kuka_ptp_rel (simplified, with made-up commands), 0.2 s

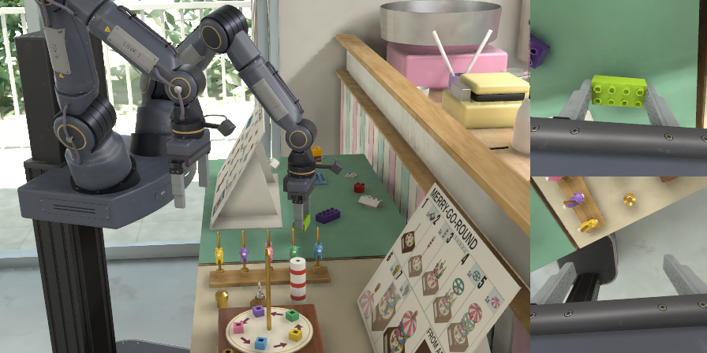R joints 2 9 -6 120 -25 51 7, 353 -287 242, 0 0 -100, 0 -100 0, 110. L joints -40 71 -38 90 30 36 -2, 494 53 51, 1 -1 -100, 3 -100 1, 62. Torso joints 579. Base. Camera 910 -1477 747, -30 89 -34, 95 31 -2

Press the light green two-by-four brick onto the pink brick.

R: PTP_REL {A1 0.05, A2 0.00, A3 -0.03, A4 -0.02, A5 0.03, A6 -0.02, A7 -0.10}
L: PTP_REL {A1 4.41, A2 -7.00, A3 -0.38, A4 6.53, A5 -3.52, A6 -2.23, A7 -14.66}
L: GRIP(52.6)
